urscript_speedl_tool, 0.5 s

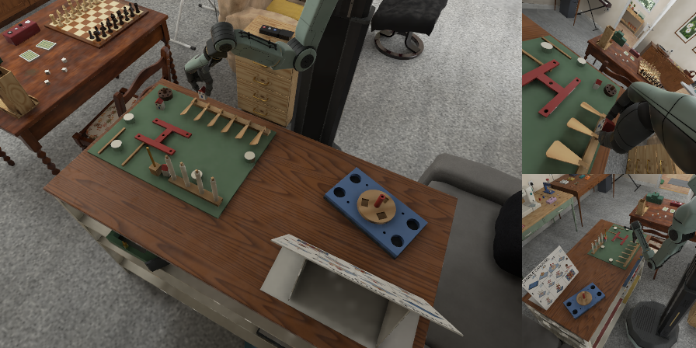R -199 848 960, 8 100 -5, -86 10 49, 13, tips 19 33 148, 21 76 150, 9 54 76, -13 52 67. Base. Camera 1851, 2 82 57, 100 -2 0

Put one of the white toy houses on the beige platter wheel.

speedl(in_tool([0.037, -0.232, 0.009, 0.00, -0.07, -0.62]), a=5)
rq_move(255)
set_thumb([0.000, 0.000, 0.000])
set_index([0.000, 0.000, 0.000])
set_middle([0.000, 0.000, 0.000])
set_ring([0.000, 0.000, 0.000])
set_base([0.000, 0.000, 0.000])
